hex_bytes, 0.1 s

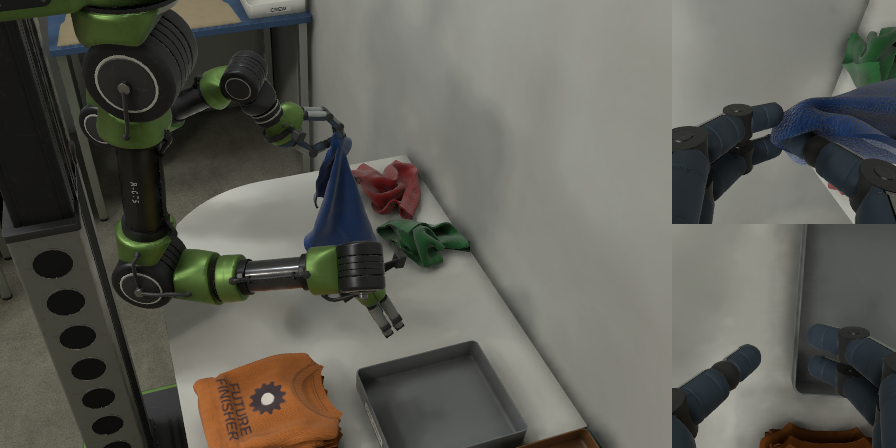R 91 996 899, 36 93 11, 45 -7 -89, 30, tips 0 -24 146, 12 23 146, -12 23 146. L 3 831 1239, 86 42 27, -35 89 -29, 0, tips 0 6 142, 12 -9 145, -12 -8 144. Base. Camera 1152, 0 65 76, 100 0 0

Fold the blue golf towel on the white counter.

8278077A0800800800C2080080080080080080080080080080F7AA7D8800800800FFF800800800800800800800800800800800800
